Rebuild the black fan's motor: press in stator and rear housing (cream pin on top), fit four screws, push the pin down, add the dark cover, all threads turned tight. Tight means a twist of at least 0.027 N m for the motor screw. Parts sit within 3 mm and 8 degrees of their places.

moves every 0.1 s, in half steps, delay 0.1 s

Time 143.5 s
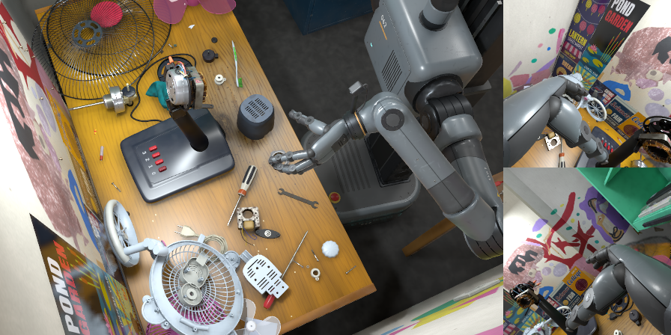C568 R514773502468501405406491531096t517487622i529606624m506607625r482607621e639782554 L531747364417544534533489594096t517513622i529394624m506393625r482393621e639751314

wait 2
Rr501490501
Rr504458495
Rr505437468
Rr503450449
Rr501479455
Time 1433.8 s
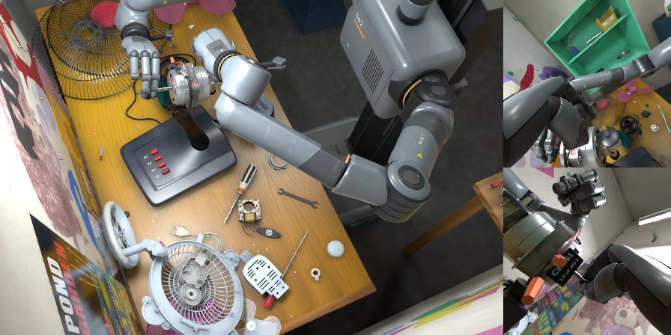C568 R455741389504541409533413463000t518541623i524551623m506552622r486543556e507767494 L490728404483594529550533420000t524456581i524452624m506456575r487460567e579713324

Ri500494497 L503488502
Rm500496498
hold
hold
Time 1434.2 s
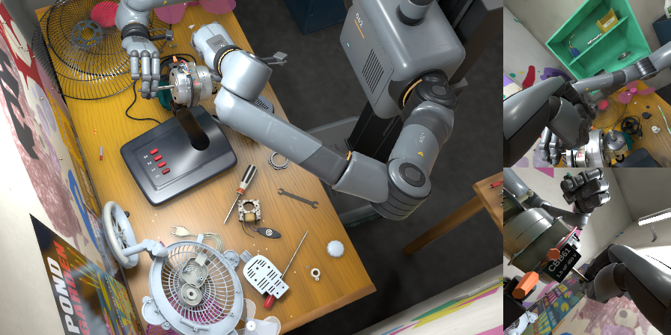C568 R455741389504541409533413463000t518542622i524552623m506551622r486543556e507767494 L490727404483594529550533420000t524456581i524452624m506456575r487460567e578712324

hold
Lt500499508i501490503
Lt498510531i503470505
Lt495536542i505453502
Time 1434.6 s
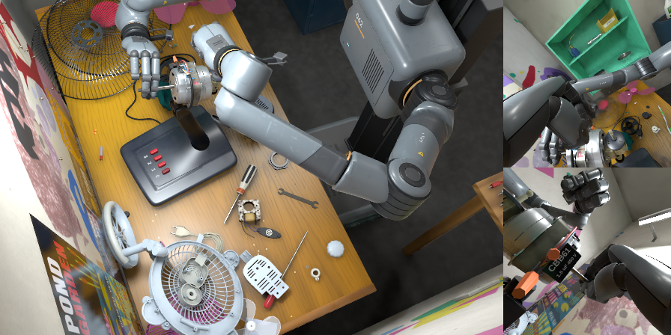C568 R455741389504541409533413463000t517542622i524552623m506550622r486543556e507767494 L490727404483594529550533420000t523456593i525440627m506456575r487460567e578712324

Lt494554530i504455497
Lt496543511i503471495
Lt498523498
Lt499509498
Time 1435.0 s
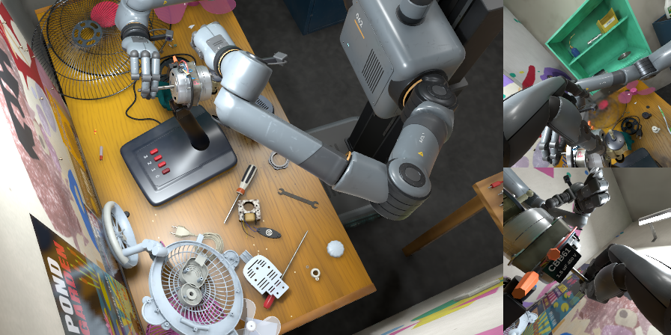C568 R455741389504541409533413463000t517542622i524552623m506550622r486543556e507767494 L490727404483594529550533420066t517508623i529396624m506456575r487460567e578712324

Rt502517492 Lt500505499
hold
Lt500491502i500503501
Rt502518493 L505502503492498498500t500487502i499509502
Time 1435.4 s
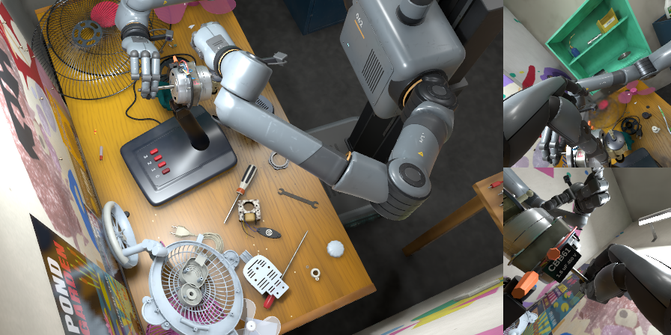C568 R455741389504541409533413463000t517542622i524552623m506550622r486543556e507767494 L490727404483594529550533420069t517511622i529395624m506456575r487460567e579712324

L507506504485498498500t500486501i499513501
L507508504480500497500i499513500
L507508504482500496500i499510499
L507508504482498496500i499511500
